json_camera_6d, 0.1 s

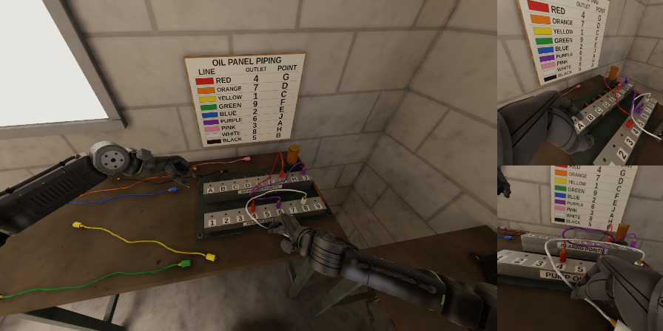R 72 204 571, -56 50 66, 8 -76 64, 0, tips 13 36 105, 13 46 106, 5 38 53, -9 36 47, -18 35 43. L -174 41 539, 63 69 35, -20 58 -79, 17, tips 13 -19 105, 13 -60 105, 5 -37 63, -9 -33 56, -18 -33 50. Base. Head 0 42. Camera 571, 0 -74 -67
{"right": {"position": [0.072, 0.204, 0.571], "rotation": [-0.825, -0.413, -0.385, 0.081, -0.762, 0.643], "gripper": 0.000, "thumb": [0.013, 0.036, 0.105], "index": [0.013, 0.046, 0.106], "middle": [0.005, 0.038, 0.053], "ring": [-0.009, 0.036, 0.047], "little": [-0.018, 0.035, 0.043]}, "left": {"position": [-0.174, 0.041, 0.539], "rotation": [0.746, -0.428, -0.510, -0.204, 0.582, -0.787], "gripper": 0.017, "thumb": [0.013, -0.019, 0.105], "index": [0.013, -0.060, 0.105], "middle": [0.005, -0.037, 0.063], "ring": [-0.009, -0.033, 0.056], "little": [-0.018, -0.033, 0.050]}, "base": [0.000, 0.000, 0.000], "head": [0.001, 0.733]}

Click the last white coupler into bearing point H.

{"right": {"position": [0.072, 0.204, 0.571], "rotation": [-0.825, -0.413, -0.385, 0.082, -0.762, 0.643], "gripper": 0.000, "thumb": [0.015, 0.057, 0.098], "index": [0.017, 0.027, 0.098], "middle": [0.005, 0.037, 0.054], "ring": [-0.009, 0.036, 0.046], "little": [-0.018, 0.035, 0.043]}, "left": {"position": [-0.174, 0.041, 0.539], "rotation": [0.746, -0.428, -0.510, -0.204, 0.581, -0.788], "gripper": 0.017, "thumb": [0.012, -0.018, 0.105], "index": [0.013, -0.060, 0.105], "middle": [0.005, -0.037, 0.063], "ring": [-0.009, -0.033, 0.056], "little": [-0.017, -0.033, 0.049]}, "base": [0.000, 0.000, 0.000], "head": [0.001, 0.733]}
